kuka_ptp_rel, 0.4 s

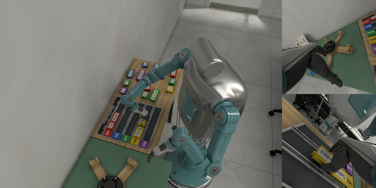R joints 42 26 -49 79 81 -101 -105, 376 -157 51, -2 2 -100, -81 59 3, 28, tips 15 17 124, 15 77 125, 6 44 63. L joints 19 24 -9 140 20 -111 26, 402 237 227, 0 0 -100, -100 0 0, 96, tips 15 12 123, 21 -106 124, 4 -106 125. Torso joints 374. Base. Camera 655 804 1450, -18 -64 -75, -96 29 -2

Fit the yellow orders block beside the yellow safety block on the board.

R: PTP_REL {A1 -0.33, A2 -0.52, A3 -0.47, A4 -1.77, A5 -0.69, A6 0.97, A7 -1.45}
R: GRIP(12.7)
